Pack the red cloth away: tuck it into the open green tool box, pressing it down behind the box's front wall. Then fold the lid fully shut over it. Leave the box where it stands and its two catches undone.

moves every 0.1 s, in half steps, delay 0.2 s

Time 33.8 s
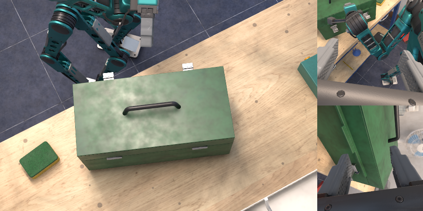C572 R478813394494547412501412453060e454855445 L488754487468554422413516547094e515787567

hold
hold
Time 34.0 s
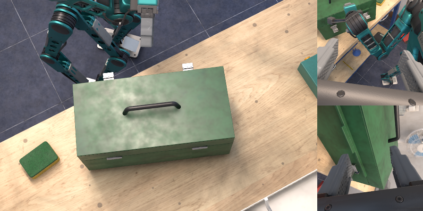C572 R478813394494547412501412453060e454855445 L488754487468554422413516547094e515787567

hold
hold
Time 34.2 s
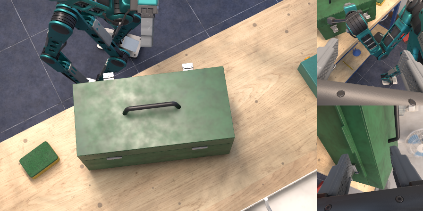C572 R478813394494547412501412453060e454855445 L488754487468554422413516547094e515787567

hold
hold
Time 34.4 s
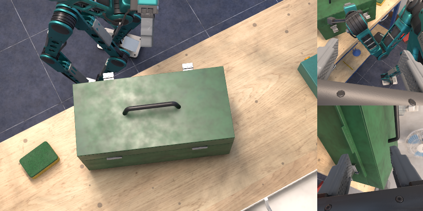C572 R478813394494547412501412453060e454855445 L488754487468554422413516547094e515787567

hold
hold
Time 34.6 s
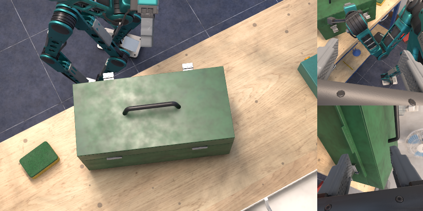C572 R478813394494547412501412453060e454855445 L488754487468554422413516547094e515787567

done
